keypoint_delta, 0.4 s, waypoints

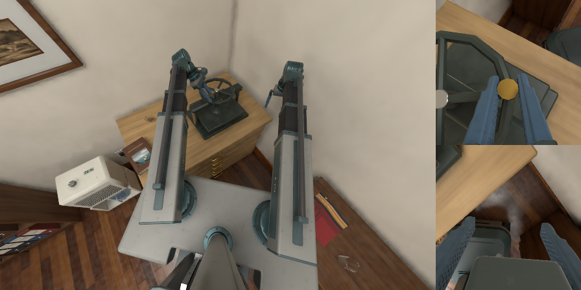R 324 680 583, 0 100 0, 98 0 -21, 80. L -39 636 605, 54 82 -21, -38 1 -93, 21. Camera 1608, 0 90 44, 100 0 0

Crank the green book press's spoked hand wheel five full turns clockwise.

R500500499499500501499500501 L449501545502499503498499495
